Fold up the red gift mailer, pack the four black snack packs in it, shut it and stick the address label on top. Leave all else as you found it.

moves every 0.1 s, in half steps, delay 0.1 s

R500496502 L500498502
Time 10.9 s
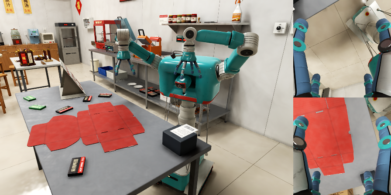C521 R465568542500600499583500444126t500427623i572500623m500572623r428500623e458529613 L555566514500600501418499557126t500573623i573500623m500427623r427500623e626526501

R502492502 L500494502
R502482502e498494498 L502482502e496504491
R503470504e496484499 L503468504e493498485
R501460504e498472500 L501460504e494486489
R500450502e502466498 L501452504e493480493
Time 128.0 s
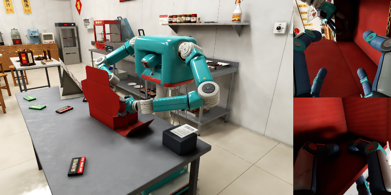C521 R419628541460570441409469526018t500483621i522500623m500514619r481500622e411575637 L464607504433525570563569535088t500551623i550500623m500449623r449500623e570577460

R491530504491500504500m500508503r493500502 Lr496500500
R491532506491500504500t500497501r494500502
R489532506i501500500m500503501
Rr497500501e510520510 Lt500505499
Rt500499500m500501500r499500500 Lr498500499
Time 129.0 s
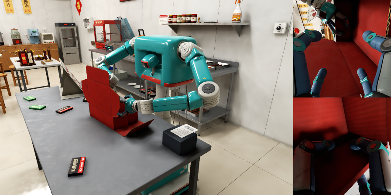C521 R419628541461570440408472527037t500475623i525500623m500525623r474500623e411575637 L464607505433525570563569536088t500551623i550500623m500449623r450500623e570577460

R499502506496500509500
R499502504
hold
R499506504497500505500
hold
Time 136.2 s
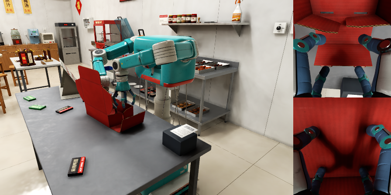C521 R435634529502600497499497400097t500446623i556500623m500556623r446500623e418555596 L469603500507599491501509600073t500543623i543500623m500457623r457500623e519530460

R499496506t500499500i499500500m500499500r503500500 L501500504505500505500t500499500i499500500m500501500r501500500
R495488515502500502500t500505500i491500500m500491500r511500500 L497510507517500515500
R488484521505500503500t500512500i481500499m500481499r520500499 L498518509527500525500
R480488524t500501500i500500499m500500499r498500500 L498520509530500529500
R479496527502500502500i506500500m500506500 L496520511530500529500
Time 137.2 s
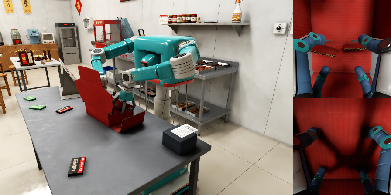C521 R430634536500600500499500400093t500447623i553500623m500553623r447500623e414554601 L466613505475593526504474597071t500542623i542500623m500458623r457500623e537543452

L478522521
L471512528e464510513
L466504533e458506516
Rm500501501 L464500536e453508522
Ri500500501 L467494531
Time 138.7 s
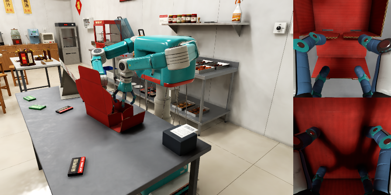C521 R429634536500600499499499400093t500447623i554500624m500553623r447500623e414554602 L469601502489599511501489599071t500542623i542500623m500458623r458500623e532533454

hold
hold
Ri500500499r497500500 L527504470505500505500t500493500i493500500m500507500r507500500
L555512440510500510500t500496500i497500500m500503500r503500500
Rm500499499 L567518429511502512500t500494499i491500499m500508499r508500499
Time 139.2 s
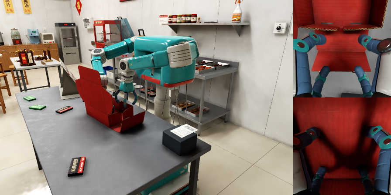C521 R429634536500600500499500400095t500447623i554500624m500555623r448500623e414554601 L472601498489599511501489599069t500541623i542500623m500459623r459500623e537532453

R502512502 L557520440510502510500t500497500i497500500m500503500r503500500
Rm500499500r496500501 L533530463507500507500t500495500i495500500m500505500r505500500
Ri500500501m500499500 L513542485505500503500t500496500i496500500m500504500r504500500
L500544500t500495500i495500500m500504500r504500500
L493540507t500495500i495500500m500504500r504500500
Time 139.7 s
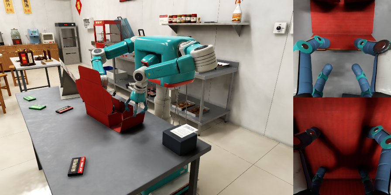C521 R430634536499600500499500400094t500447623i553500622m500554623r446500623e414554601 L484609486481596520503481598055t500534623i534500623m500466623r466500623e557535449

L491534506t500495500i495500500m500504500r504500500e478518502
L493528505t500495500i495500500m500504500r504500500
L495520505t500495500i495500500m500504500r504500500
Rr497500500 L496514503t500495500i495500500m500504500r504500500
Lt500495500i495500500m500504500r504500500
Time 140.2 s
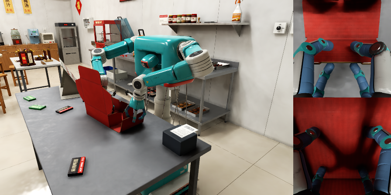C521 R430634536499600500499500400094t500447623i553500623m500554623r447500623e414554601 L482618487481596520503480598042t500526623i527500623m500471623r472500623e554540449

Ri501500501 Lt500495500i495500500m500504500r504500500
Lt500495500i495500500m500504500r504500500
L500498500t500495500i495500500m500504500r504500500
Lt500495500i495500500m500504500r504500500
Lt500495500i495500500m500504500r504500500
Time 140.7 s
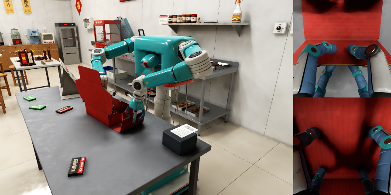C521 R430634536500600500499500400094t500447623i553500623m500554623r446500623e414554601 L482619488481596520503480598029t500519623i521500623m500476623r477500623e553540449

Lt500495500i495500500m500504500r504500500
Lt500495500i495500500m500504500r504500500
L498498500498500498500t500495500i495500500m500504500r504500500
L490494510487500486500t500495500i495500500m500504500r505500500
L480488520472500473500t500495500i495500500m500504500r505500500
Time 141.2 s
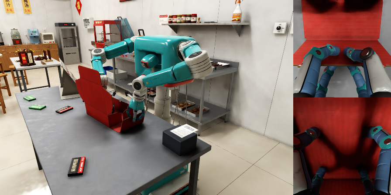C521 R430634536500600500499500400094t500447623i553500623m500554623r446500623e414554601 L482619488481596519503481598016t500512623i514500623m500482623r482500623e553540449

Ri502500501 L472480524467500468500t500495500i495500500m500504500r505500500
L471474526467500470500t500495500i494500500m500505500r500500499
L474472525480500480500t500495500i494500500m500505500r499500500
L474470525t500499499i493500499m500501500
L476470525t500493495i490500494m500509495r510500496e468482514
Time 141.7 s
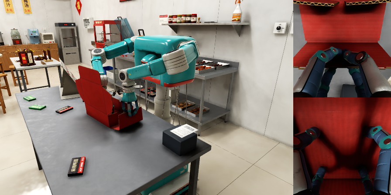C521 R430634536500600500499500400094t500447623i553500624m500554623r447500623e414554601 L476614493506600494502506600007t500506624i509500625m500486624r485500623e528538455

L478474523500500500500t500487491i482500487m500517489r519500490
Ri502500500 L483482516t500483488i477500482m500523485r524500486
Lt500483489m500521486r521500487
Li478500484m500521487
Lm500520487r520500488
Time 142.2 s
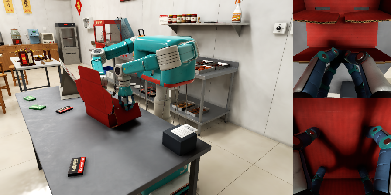C521 R430634536500600500499500400094t500447623i553500623m500554623r447500623e414554601 L472609498507600493501507600004t500506623i506500623m500488622r488500622e523535458

Ri502500500
L495496505
L486488513
L480482520
L476480525
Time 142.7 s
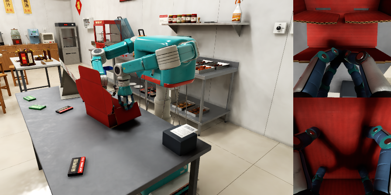C521 R430634536500600500499500400094t500447623i553500623m500554623r446500623e414554601 L471608499507599493501507600004t500506623i507500623m500489622r488500622e521534459

L478484523
L485494515
L491500508
Ri503500500
hold
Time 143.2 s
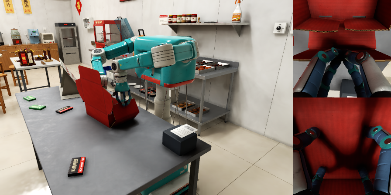C521 R430634536500600500499500400094t500447623i553500623m500554623r446500623e414554601 L468605502508599492501508600005t500507624i507500624m500488622r488500622e517533462

Rr498500501 L491500508
L483494516
L474488525
L471490528
L474494525
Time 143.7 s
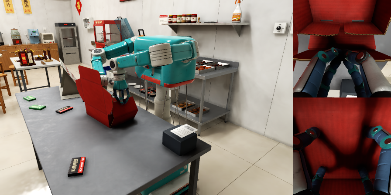C521 R430634536499600500499500400094t500447623i553500623m500554623r446500623e414554601 L464602505508599492501508600005t500507624i507500624m500488622r488500622e514532463

Ri503500501
L493506505
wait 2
Lt500485490i480500485m500518489r519500489
Ri504500500 Lt500501497i498500495m500502497r503500497
Lt500522500i523500500m500480501r480500501
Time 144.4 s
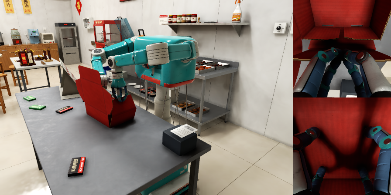C521 R430634536500600500499500400094t500447623i553500623m500554623r446500623e414554601 L462601508508599492501508600006t500507624i507500624m500488622r488500622e511532466

Lt500531500i535500500m500468502r469500502
Lt500532500i538500500m500466502r466500502
Lt500521499i523500499m500480500r472500498
Lt500509499i510500499r480500497
Rr497500500 L500500500i502500500r495500499
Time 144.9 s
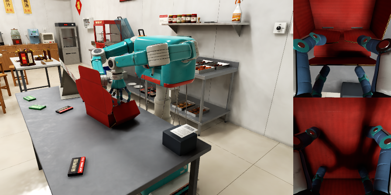C521 R429634536500600500499500400094t500447623i554500623m500554623r447500623e414554601 L462602508506600494501506600072t500542623i543500623m500457623r454500623e512533465

L507496493503500504500r504500501
L524486477507500507500r508500501
L540480457513500512500m500501500r506500501
L554480444518500517500
L561480439521500522500
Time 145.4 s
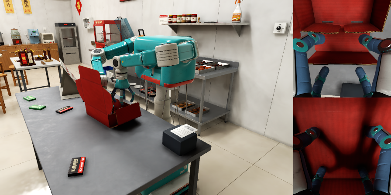C521 R429634536500600500499500400094t500447623i554500623m500554623r447500623e414554601 L468599502499600501501499600074t500543623i544500623m500456623r455500623e521532459

Rr496500500 L568484431525500524500e652490455
L561486439522500520500e634484475
Ri503500500e504506497 L534492467511500512500e576492491
Ri503500500
Rr497500501 L496498499
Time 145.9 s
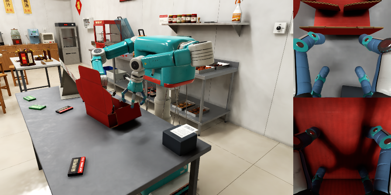C521 R430634536500600500499500400094t500447623i553500623m500554623r446500623e414554601 L481596489482597517503483599073t500543623i544500623m500456623r456500623e554530450

hold
Rm500499501 L510506490509500506500
L534526467532500526500
L551548451545502542500
L548564454544500544500
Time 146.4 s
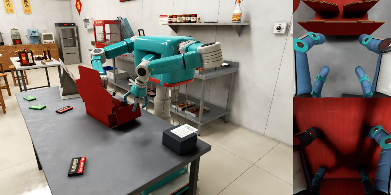C521 R429634536499600500499500400094t500447623i554500623m500554623r447500623e414554601 L485600485471590532506469595073t500543623i544500623m500457623r456500623e564531449

L528574468536500540500
L508584488531500535500
L493586505528500529500
Rr497500500 L478572523521500522500
L467552537513500514500
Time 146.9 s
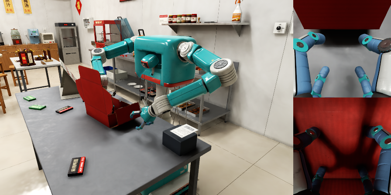C521 R430634535499600500499500400093t500447623i554500623m500554623r446500623e414554601 L488621481445561557520444580073t500543623i544500623m500457623r456500623e581550453

L458528543510500508500
L453510542508500509500
L455502540508500511500e468532504
Ri502500501m500500499 L461496538511500512500e475536509
L466484533517502515500
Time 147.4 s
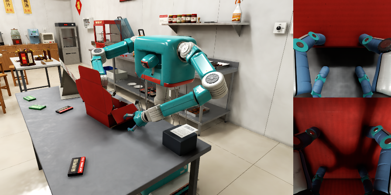C521 R430634536499600499499499400093t500447623i554500623m500554623r446500623e414554601 L476626492439549562526439575074t500543623i543500623m500457623r456500623e574565455

L471474528520502518500
L476464521517500515500e504540520
Rm500500501r497500500 L479460518510500510500i499500500
L476464523500500500500
L471472528490500490500
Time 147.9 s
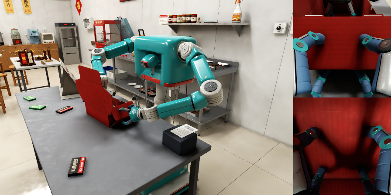C521 R430634535500600500499500400094t500447623i554500623m500554623r446500623e414554601 L469617499434533568535433566074t500543623i544500623m500456623r456500623e573575459

Ri502500500 L469482529480500480500
L471492528472500473500t500497500i497500500
L474498524467500470500t500493499i490500499m500510499r510500499e407404474
L476504521467500468500e400404487
Rr498500500 L481508518469500465500
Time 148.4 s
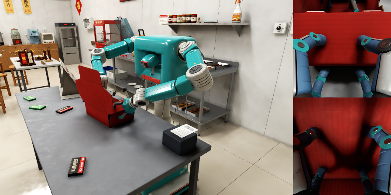C521 R430634536500600500499500400094t500447623i554500623m500554623r446500623e414554601 L462616506445562556521445581067t500540622i540500623m500459623r459500623e555555451

L486510511466500464500
L491514506463496469500
Ri501500500 L492516502461492479500
Rr498500501 L494514499461488489500
L495514497461484500500t500494500i493500499m500506499r506500499
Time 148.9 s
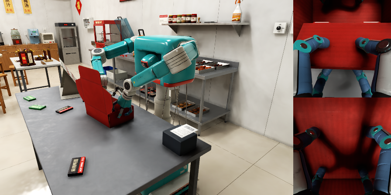C521 R430634536500600499499499400094t500447623i554500623m500554623r446500623e414554601 L460620507463589528506472596058t500537622i535500622m500466622r465500622e531536454

L493512497461484510500
Rm500499500 L493510497464486513500e489556508
L493508495467488517500t500494499i495500499m500505499r507500499e502576508
L495506493469488520500t500493499i494500499m500506499r510500498e510582508
L496506493472488522500t500492499i493500499m500507499r510500498e515584511
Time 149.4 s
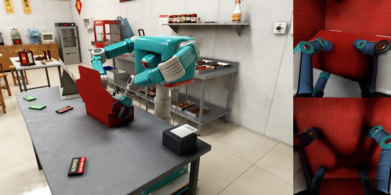C521 R430634535500600500499500400094t500447623i554500623m500554623r446500623e414554601 L459623506452588492494505600047t500532622i528500621m500472621r469500622e526547457

L496508491472488524500t500492499i493500499m500508499r511500498e518588517
L496510491472490522500t500491498i492500498m500508498r512500497e518584521
Rr499500501 L498516490473490520500t500491498i491500497m500509498r513500497e515578526
L498520492477492517500t500491498i490500497m500509498r513500497e513566524
L499522494484494509500i490500497m500507498r512500497e512552520
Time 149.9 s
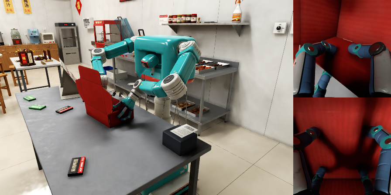C521 R430634535499600500499500400094t500447623i554500623m500554623r446500623e414554601 L458625503438571467481528594025t500521620i521500620m500483619r478500620e530568462

L499522496493498504500t500499500i495500499m500500501r505500499e511536514
Rr499500500 L500526498t500511503i511500504m500484505r490500503e514528509
Ri501500501 L502528498498500500500t500513504i516500505m500478506r486500504e516530511
L502528498t500511503i517500504m500482504r484500504e515528511
Li513500502m500493501
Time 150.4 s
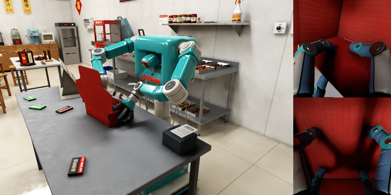C521 R430634535500600500499500400093t500447623i554500623m500553623r446500623e414554601 L457627503437569463479531593042t500528623i528500623m500472623r472500623e532576465

Lt500503500i502500500r498500500
Li497500499r503500499
R498500498500500500500 L498498498500500500500i495500499
Lm500501500
R500500500r500500501 L498500498
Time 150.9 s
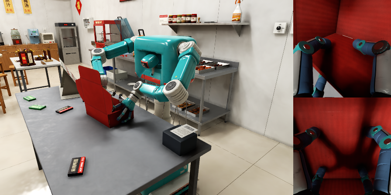C521 R429634535500600500499500400093t500447623i554500624m500553623r446500623e414554601 L457627503439571465480528594051t500533623i532500623m500468623r468500623e533576465

Lt500499500
Rm500501500
R502502500 L504504499t500499500i494500500m500505500r505500500
R502506500i500500499r502500500 L506508499492498502500t500499500
R502510500 L507510496490498502500t500500499m500505500e508522511
L507512495492500502500i500500499m500506500r505500500e516524509
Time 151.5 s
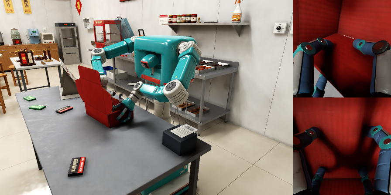C521 R429634535500600500499500400093t500447623i554500624m500554623r445500624e414554601 L457626503437568463479531593047t500533623i529500624m500472623r472500623e533577465

R502510500i499500500 L507514495494500499500m500505500r505500500e516524509
Rr503500500 L507514495t500501500m500506499e512522510
L507514495494498499500m500506500r505500500e512522510
Ri498500501 L507512495t500501501m500505500r505500500e512522510
L507510495494500501500m500505500r505500500e514522509
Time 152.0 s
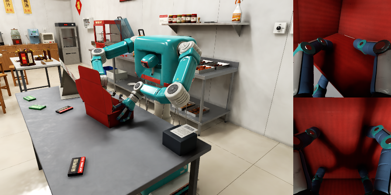C521 R429634535499600499499499400094t500447623i554500622m500554623r445500623e414554601 L458626502438568461479533592041t500533623i529500623m500479623r478500623e535580467

Rm500499500r504500500 L507510495494500501500m500505500r505500500e514522509
Rr504500501 L505510495494500501500i500500501m500505500r505500500e514520509
Rt500499500 L505508495m500505500r505500500e516518509
Ri497500501r505500501 Lm500506500r500500499e516516509
Li499500500m500506500
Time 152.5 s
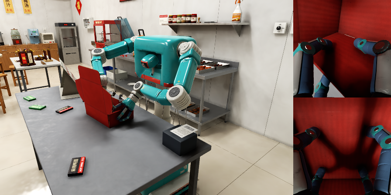C521 R429634535500600499499499400094t500447623i554500623m500554623r445500623e414554601 L458626502439569460479534592035t500534624i530500624m500486623r483500624e538584468

Lt500497499i495500498m500504498r505500498
Lt500482494i475500489m500521486r525500487
Rm500499501 L505510495t500470485i460500475m500535468r538500471
Ri496500501r506500501 Lt500467481i456500466m500539458r541500461
Lt500479487i460500469m500537460
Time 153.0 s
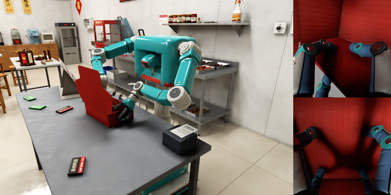C521 R429634535500600499499499400094t500446623i555500623m500554623r445500623e414554601 L458626502440568459478535591017t500521619i523500622m500491622r488500622e538585469

Lt500483490
Li464500471m500535462r536500464
Ri495500501r506500501 Lt500487492i466500474m500533466r534500467
L506514499t500493496i472500482m500528475r529500476
L505518497t500496499i477500487m500524481r524500482
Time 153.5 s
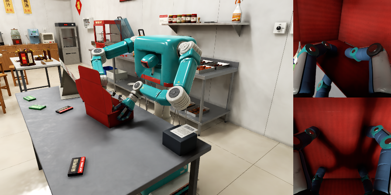C521 R429634535500600499499499400094t500446623i555500623m500553623r446500623e414554601 L458626501441569457478537590009t500515617i520500620m500493621r490500621e537585469

L507522495501506504500t500499500i481500490m500520485r521500486
Ri494500501r507500501 L507526495t500501501i484500492m500518487r519500488
L507528493t500502501i486500493m500515489r516500490
L506530491t500504501i489500495m500513491r513500492
Lt500504502i490500496m500511493r511500494
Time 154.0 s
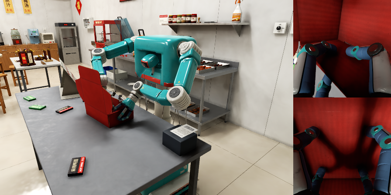C521 R429634535500600499499499400094t500446623i554500623m500553624r446500623e414554601 L458626501441569458478536590011t500518619i521500621m500493621r490500621e537585469

Rm500500499 Li490500496m500510494
Lt500498499i485500493m500515490r515500490
Ri493500501 Lt500495498i483500492m500517488r517500489
Rr508500501 Lm500516489r516500489
Lt500499500i487500495m500509493r510500494
Lt500503503i496500500m500494500r496500500
Rt500501500i493500501 L506530491t500505504i502500502m500484502r487500502
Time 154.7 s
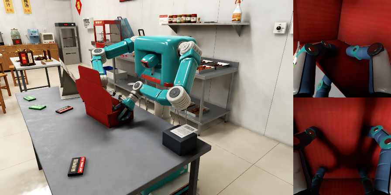C521 R429634535500600499499499400094t500446623i554500623m500553623r446500623e414554601 L458626501441569458478536590011t500518619i521500621m500493620r491500621e537585469

L506530491t500505504i503500502m500482503r485500503
Rr509500501 Lm500484503r485500503
Lm500493502r492500502
Ri492500500 Lr498500500
Lm500501500
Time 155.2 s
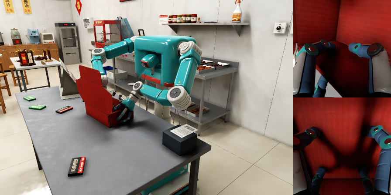C521 R429634535500600499499499400093t500447623i554500623m500553623r446500623e414554601 L458627502441570461479534592035t500524623i524500623m500475623r475500623e538585469

hold
Ri493500501r509500501 Lr501500500
L507528486t500502500i502500500m500498500r498500500
Rr510500501 L508528488495502507500
L508530490496502509500
L508530490496504509500r499500500
L508532490496504509500
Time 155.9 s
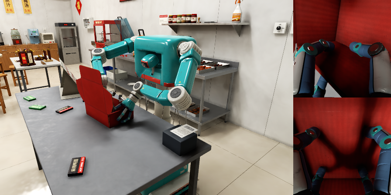C521 R429634535500600499499499400093t500447623i553500623m500553623r446500623e414554601 L458627502440570462478532592038t500526623i526500623m500474623r474500623e539585469

L508532490496502509500
Ri494500501 L508534490494502509500
hold
hold
hold
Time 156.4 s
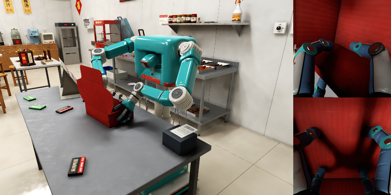C521 R429634535500600499499499400093t500447623i553500623m500553623r447500623e414554601 L457628503438570465478528593039t500526623i526500623m500474624r474500623e540586469

L508524490
L507518493
L505510495
L505504497
L506504499
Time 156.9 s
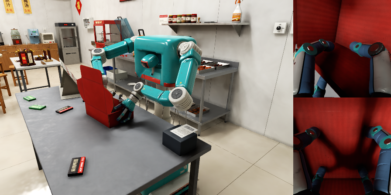C521 R429634535500600499499499400093t500447623i553500623m500553623r447500623e414554601 L457627503438569463478529593039t500526623i526500623m500474624r474500623e540586469

Ri494500501 L506506499495502505500
hold
hold
L508494500496502499500
Rr508500500 L513478502493502495500t500504500i504500500m500496500r497500500e491490494
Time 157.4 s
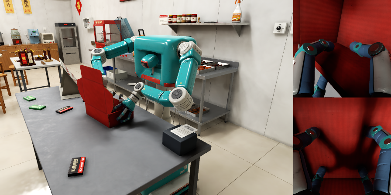C521 R429634535500600499499499400093t500447623i554500623m500553623r447500623e414554601 L458627503437568462478530593039t500526623i526500623m500474624r474500623e540586469

L516460509490502490500t500512500i512500500m500488500r488500500e475484495
R502506502 L522446520488502480500t500520500i520500500m500480500r480500500e460480502
R502486502 L532430536486502470500t500525500i526500500m500474500r474500500e440480514
R502458502t500496500i499500500m500504500r502500501 L537424544487500468500t500524500i525500500m500475500r475500500e429482524
R502424500t500493501i508500500m500507501r491500501 L526448529492500479500t500516499m500483499
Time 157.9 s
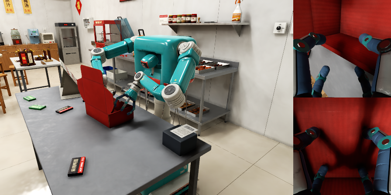C521 R429632535500600500499500400093t500447623i549500624m500553623r453500623e414553601 L464613508449574456486543589082t500548624i547500624m500453624r453500624e531582470

R500406502t500494500i510500499r487500500
R498402509500502500500i509500499m500504500 L504498501
R493412526500506500500
R479442557500512500500e471458557
R468474586502518500500e465472582
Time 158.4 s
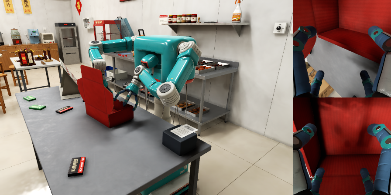C521 R428609539500600499496499400106t500441623i559500623m500560623r441500624e409540606 L467609511454576454489546588106t500560623i560500624m500440623r440500623e525581472

R461496602502522500500e468488596
R458504606500526500500e474490603
R456512607500532500500
R454520605502536500500 L502498500500500498500
R447520600502538500500
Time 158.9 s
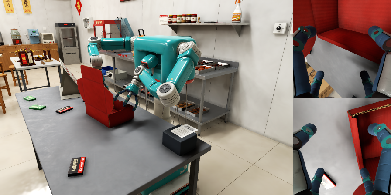C521 R416610567500600499470499404106t500441623i560500623m500560623r441500623e401535633 L467609511454576455489546588106t500560623i560500623m500440623r440500623e525581472

R445520601502538500500
R442514599500532500500
R438506598500526500500e518482590
R438502596500522500500e521480584
R440502589500520500500e524484571
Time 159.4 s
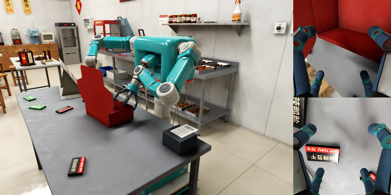C521 R399614595500600500443500418106t500441623i560500623m500560623r441500623e403534660 L467609511454576454490546588106t500560623i560500623m500440623r440500623e525581472

R464502556500514500500 Le498504500
R489498518
hold
L502500502
hold
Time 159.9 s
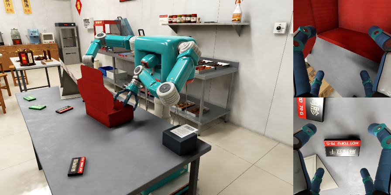C521 R393614605500600500436500423106t500441623i560500623m500560623r441500623e407531670 L467609510454576454490546588106t500560623i560500623m500440623r440500623e525580472

hold
hold
R504496501 L502496502
hold
hold
L500498502
